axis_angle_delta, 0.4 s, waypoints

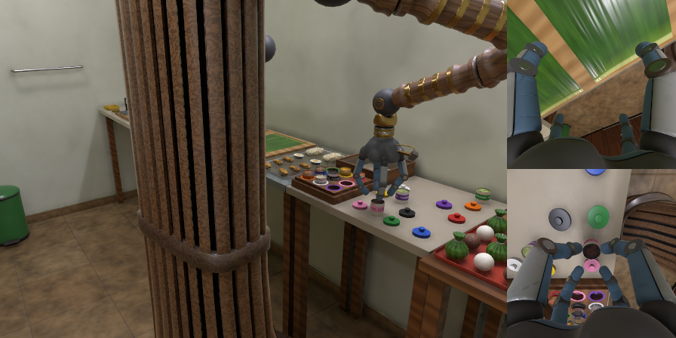R 444 -202 83, 0 0 -100, -57 82 0, 54, tips 0 -37 179, 37 0 179, 0 37 179, -37 0 179. L 617 736 164, 0 0 -100, 0 -100 0, 195, tips 0 110 179, 110 0 179, 0 -110 179, -110 0 179. Base. Camera -667 -752 581, 67 67 -34, 70 -71 -2

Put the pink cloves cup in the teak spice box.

right position: -0.1 -0.3 -2.8; rotation: -0.92 0.32 -0.24 0.1; gripper: 5.3; thumb: 0.0 0.2 0.0; index: -0.2 0.0 0.0; middle: 0.0 -0.2 0.0; ring: 0.1 0.0 0.0
left position: 0.0 0.0 0.0
base: 0.0 0.0 0.0
